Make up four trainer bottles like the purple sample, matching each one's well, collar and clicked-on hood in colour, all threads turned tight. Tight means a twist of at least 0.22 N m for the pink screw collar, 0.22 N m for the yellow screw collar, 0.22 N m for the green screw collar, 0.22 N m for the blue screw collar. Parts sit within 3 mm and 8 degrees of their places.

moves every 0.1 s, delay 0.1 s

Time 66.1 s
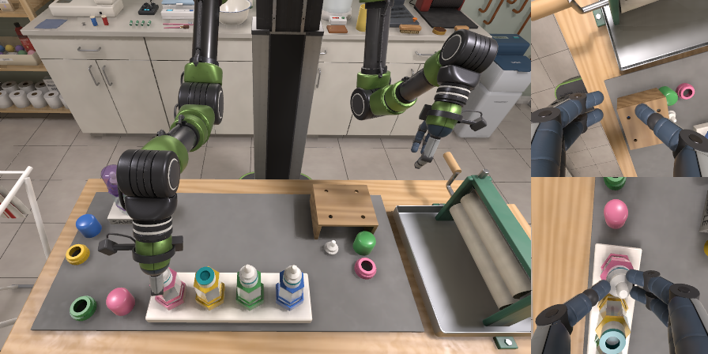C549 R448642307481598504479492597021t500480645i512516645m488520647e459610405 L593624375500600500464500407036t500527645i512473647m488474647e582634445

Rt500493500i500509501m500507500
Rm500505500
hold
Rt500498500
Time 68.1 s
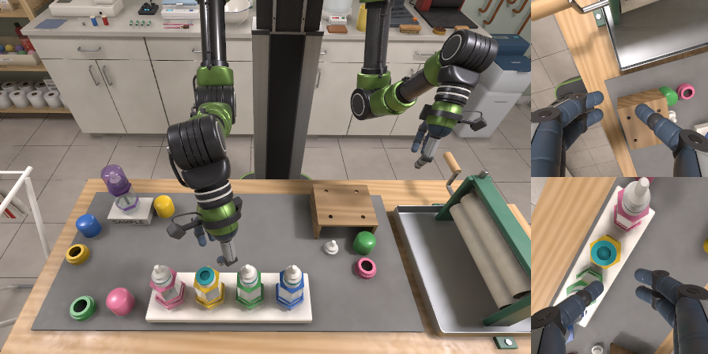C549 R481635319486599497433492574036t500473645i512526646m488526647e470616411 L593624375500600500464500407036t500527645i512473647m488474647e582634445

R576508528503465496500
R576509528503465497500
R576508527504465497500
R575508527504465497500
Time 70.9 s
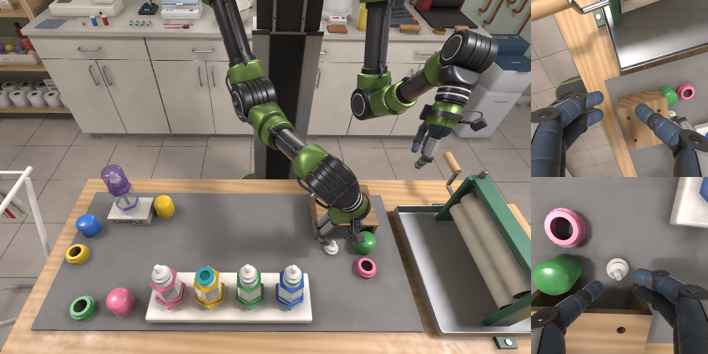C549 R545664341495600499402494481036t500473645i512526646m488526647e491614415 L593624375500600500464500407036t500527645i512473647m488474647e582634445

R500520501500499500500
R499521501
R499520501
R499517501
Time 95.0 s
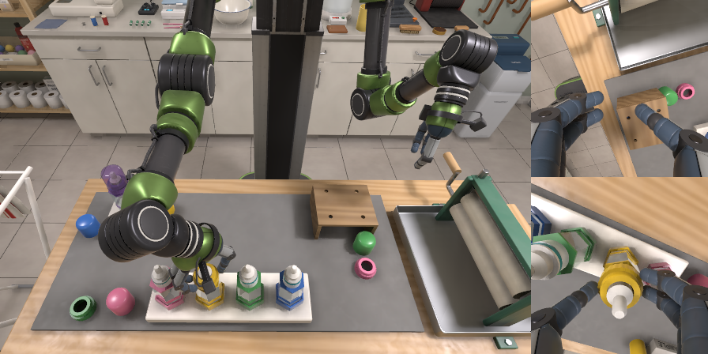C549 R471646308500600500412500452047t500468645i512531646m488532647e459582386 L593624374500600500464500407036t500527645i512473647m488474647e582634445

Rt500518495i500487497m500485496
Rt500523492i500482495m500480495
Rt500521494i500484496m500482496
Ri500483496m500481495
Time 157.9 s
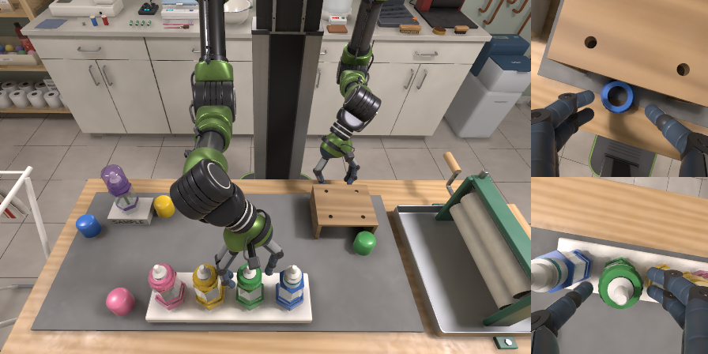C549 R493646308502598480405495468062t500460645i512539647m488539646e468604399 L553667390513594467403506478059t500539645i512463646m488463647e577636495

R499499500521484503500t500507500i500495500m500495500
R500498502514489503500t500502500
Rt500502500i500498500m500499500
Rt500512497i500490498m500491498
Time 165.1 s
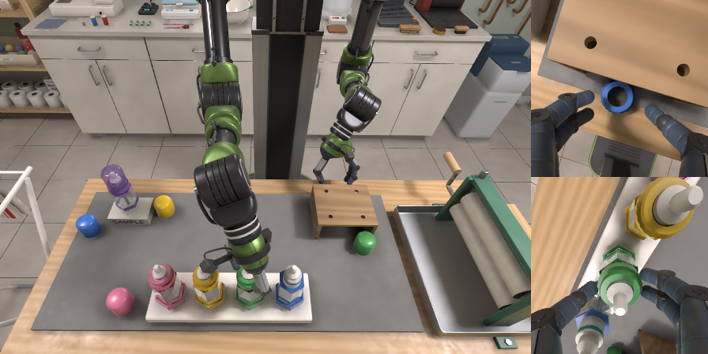C549 R492646308498600501431499572051t500466645i512533646m488533647e471609404 L553668390513594468403506478059t500539645i512463646m488463647e577636495

R501498501500428499500t500495500m500504500
R501498501500427498500t500498500i500502500m500502500
R501498501500427498500
R501497502500430498500t500504500i500496500m500496500
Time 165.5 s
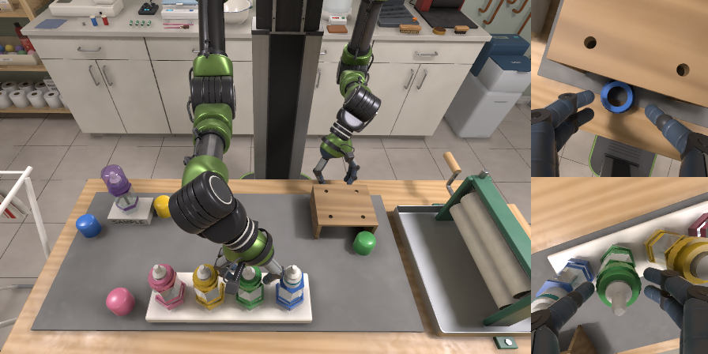C549 R492646308498600500400498502058t500462645i512536646m488537647e469598394 L553668390513594468403506478059t500539645i512463646m488463647e577636495

R501497503500448498500t500505500i500495500m500495500
R502497503500469498500m500495500
R501499503500487499500t500505500i500495500m500495500
Rt500504500m500496500
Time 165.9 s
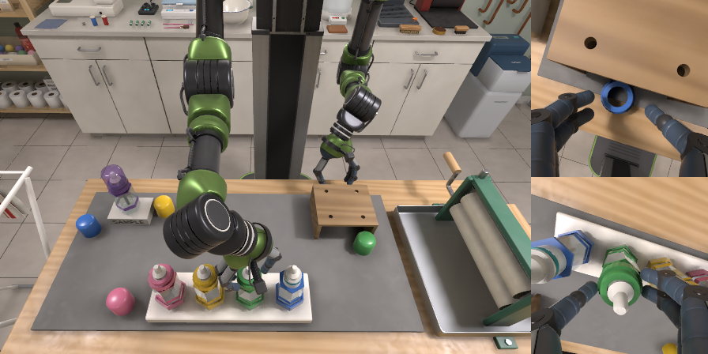C549 R493646308500600500409500458048t500467645i512532647m488532647e469586387 L553668390513594468403506478059t500539645i512463646m488463647e577636495

R499500502500500500500t500506499i500495499m500495499
Rt500515496i500488497m500489497
Rt500523493i500481495m500482495
Rt500521494i500483496m500484496
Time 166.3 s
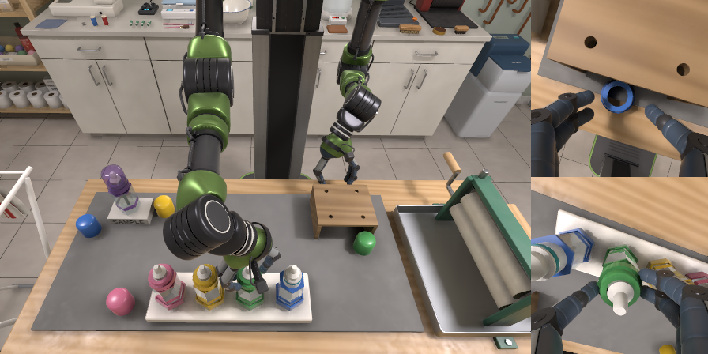C549 R492646308500600500409500458043t500470644i512530646m488530646e469585387 L553668390513594468403506478059t500539645i512463646m488463647e577636495

Ri500482496m500483496
R500499502t500519495i500483496m500484496
Rt500517496i500484497m500485497
Ri500485497m500486497
Rt500516496m500487497
R500499503t500515496i500486497
Ri500487497m500488497
hold
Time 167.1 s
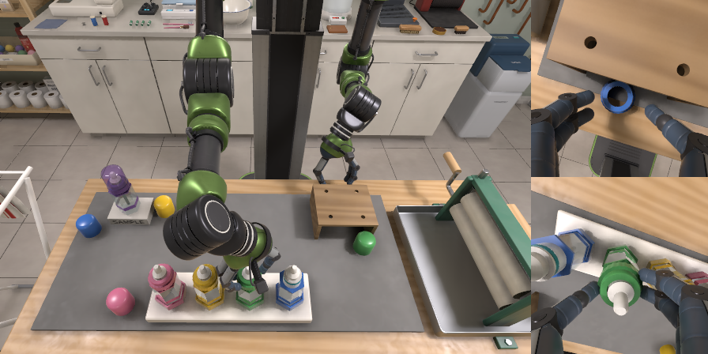C549 R493646308500600500409500458043t500470645i512530646m488529646e469586387 L553668390513594468403506478059t500539645i512463646m488463647e577636495

Rt500514496
hold
hold
R500499501500523500500
R500499501500546500500
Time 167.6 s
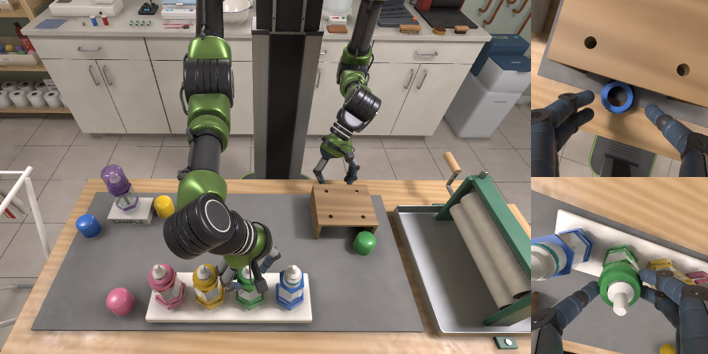C549 R493646308500600499409500458043t500470644i512530646m488529646e469586388 L553668390513594468403506478059t500539645i512463646m488463647e577636495

R500499501500565500500
R500499502500573499500
R500499501499575499500t500516496i500486497m500487497
R500499501499576499500
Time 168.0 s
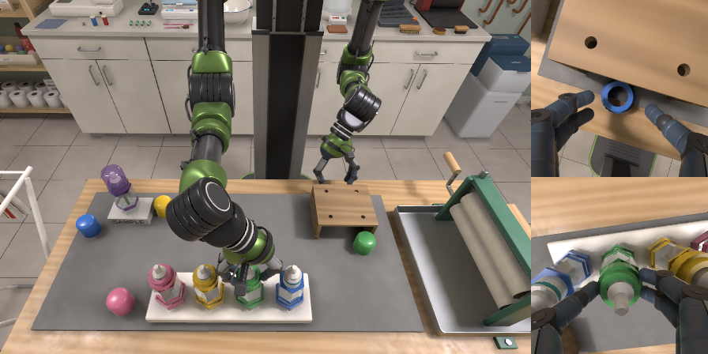C549 R492646308498600501403498523043t500469644i512530646m488529646e469604399 L553667390513594468403506478059t500539645i512463646m488463647e577636495

R500499500498577499500
R500499500498573499500
R500499500498553499500
R501498500498529500500t500512498i500490498m500491498
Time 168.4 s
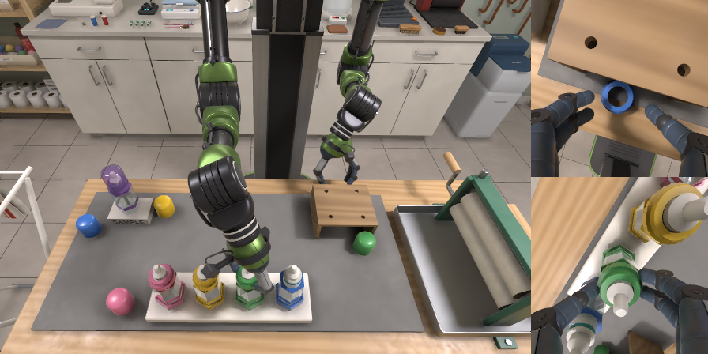C549 R492646308500600501450499586043t500469644i512530646m488529646e472612407 L553668390513594468403506478059t500539645i512463646m488463647e577636495

R500498500499509500500t500504499i500496499m500497499
R500498500499495501500t500499500i500501500m500501500
R500498501500474501500t500498500i500502500m500502500
R501499502500453500500t500497500i500503500m500503500
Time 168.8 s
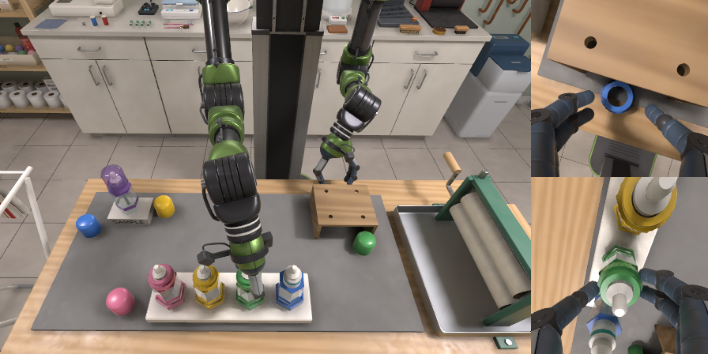C549 R492646308500600500462500592045t500468645i512531646m488530646e473612407 L553668390513594468403506478059t500539645i512463646m488463647e577636495

R500498502500438500500t500496500i500504500m500504500
R500499501500431499500
R501498501500428499500
R501498501500427499500i500502500m500503500
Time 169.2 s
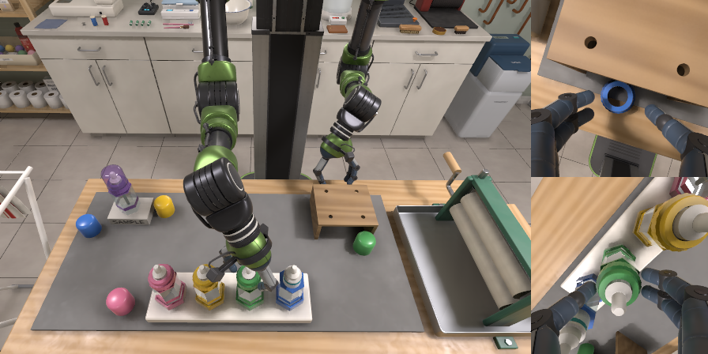C549 R492647308498600501413498549053t500464645i512535646m488534646e469605400 L553668390513594468403506478059t500539645i512463646m488463647e577636495

R501498501500427498500
R501498502500431498500t500503501i500496500m500496500
R501497503500448498500t500504501i500495500
R501497503500469498500t500504501
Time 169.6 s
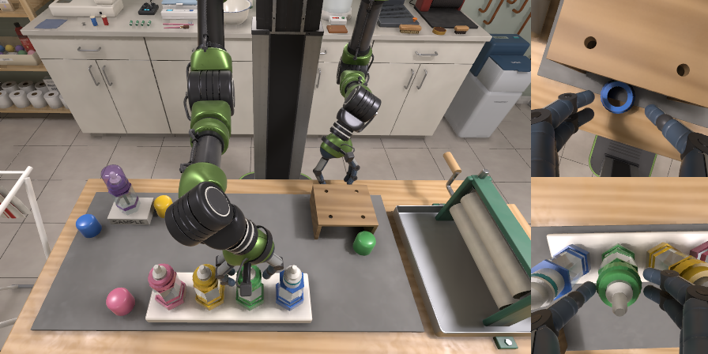C549 R492647308499600500403498474053t500465645i512534646m488534646e469589389 L553668390513594468403506478059t500539645i512463646m488463647e577636495

R501498503t500505500i500495500m500496500
R500500502500500500500t500506498i500495499m500495499
R500500501500523500500t500515496i500488498m500489498
R500500501500546500500t500523492i500481495m500483495
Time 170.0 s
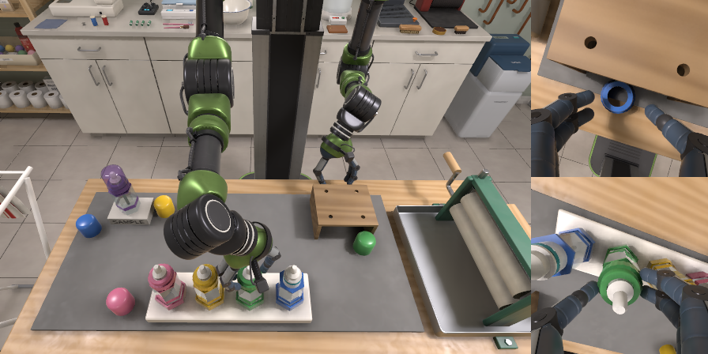C549 R493646308500600500409500458046t500468645i512532647m488530646e469586388 L553668390513594468403506478059t500539645i512463646m488463647e577636495

R500500501500564500500t500520494i500482495m500484496
R500499501500572499500i500482495m500484496
R500499501499576499500t500518496i500483496m500485497
R500499501499577499500t500517496m500486497
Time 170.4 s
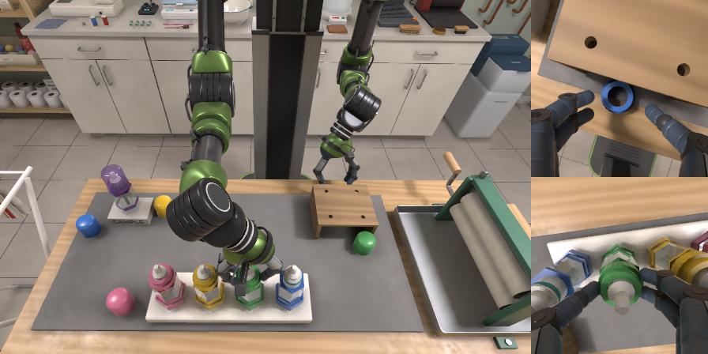C549 R492647308498600501403498523043t500470644i512531646m488529646e469604399 L553667390513594468403506478059t500539645i512463646m488463647e577636495

R500499501498577499500t500516496i500484496
R500499500498572499500i500485497m500488497
R500499500498552499500t500515496i500486497
Rt500511498i500490498m500491498
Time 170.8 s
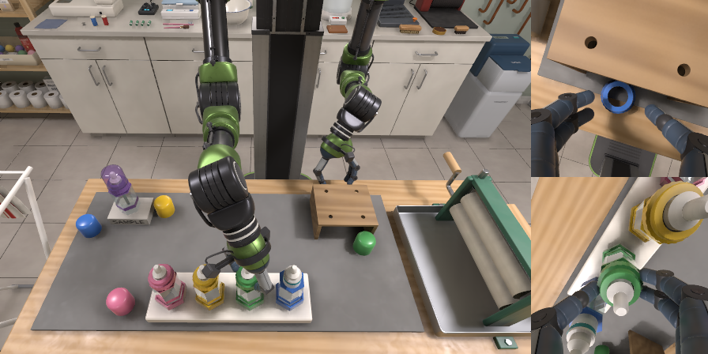C549 R492647308500600501450499586043t500470644i512530646m488529646e472612406 L553668390513594468403506478059t500539645i512463646m488463647e577636495

R500498500499509500500t500504499i500496499m500497499
R500498500499495501500t500499500i500501500m500501500
R500499501499474501500t500498500i500502500m500502500
R500499502500453501500t500497500i500503500m500503500
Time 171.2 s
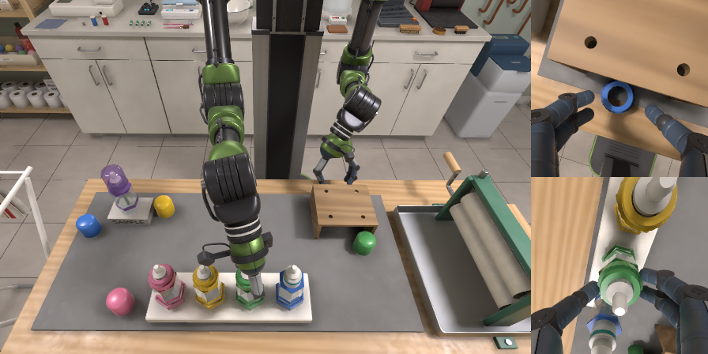C549 R492646308500600500462500592045t500468645i512531647m488530646e473612407 L553668390513594468403506478059t500539645i512463646m488463647e577636495

R500499502500438500500t500496500i500504500m500504500
R500498501500431499500t500495500i500504500m500506500
R501498501500428499500m500504500
R501498501500427499500t500498501
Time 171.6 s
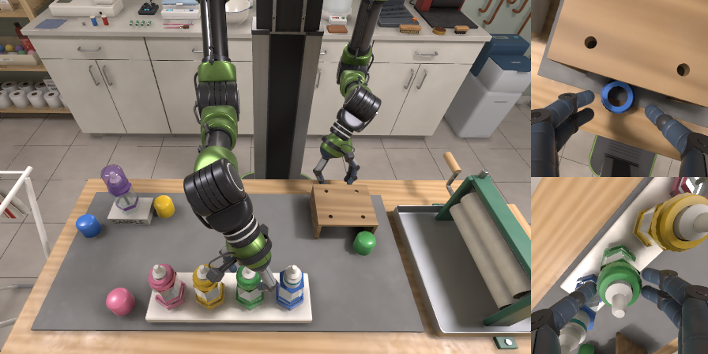C549 R492647308498600501418498558053t500464645i512535647m488534646e470608402 L553668390513594468403506478059t500539645i512463646m488463647e577636495

R501498501500427498500
R501498502500430498500t500504500i500496500m500496500
R501497503500448498500t500505500i500495500m500495500
R501497503500469498500t500505500
